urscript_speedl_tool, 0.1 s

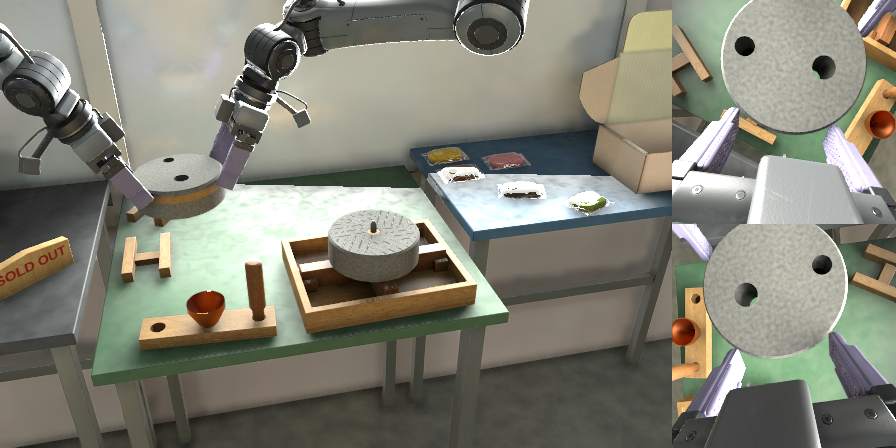R -198 450 958, -45 88 -14, -29 1 96, 94. L -333 451 898, 40 88 24, 52 0 -86, 94. Base. Camera 1346, -1 51 86, 100 2 0

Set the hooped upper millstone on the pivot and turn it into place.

speedl(in_tool([-0.087, -0.097, -0.148, -0.22, 0.02, 0.41]), a=5) # right
rq_move(0) # right
speedl(in_tool([0.145, 0.090, -0.002, -0.22, 0.01, 0.41]), a=5) # left
rq_move(1) # left
set_base([0.000, 0.000, 0.00])
